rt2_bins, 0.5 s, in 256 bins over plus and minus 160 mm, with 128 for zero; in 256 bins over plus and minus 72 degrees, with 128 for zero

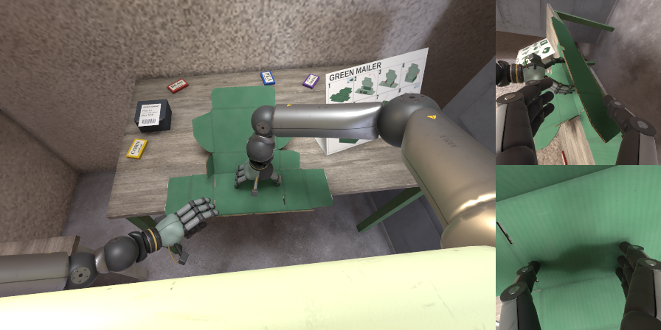R 488 -76 819, 8 0 -100, 19 98 1, 122, tips 0 -71 145, 23 69 146, 0 68 147, -23 68 147. L 356 97 876, 45 -78 -44, -24 37 -90, 77, tips 0 48 145, 23 -47 147, 0 -47 147, -23 -47 147. Base. Head -6 58. Camera 118 -6 1539, 52 -5 -85, -10 -100 0

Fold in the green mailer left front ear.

0 128 128 128 128 128 128 40 128 129 127 128 127 128 128 128 128 128 128 128 126 141 124 129 126 121 85 128 129 128 128 128 128 128 127 128 128 127 128 128 128 128 128 128
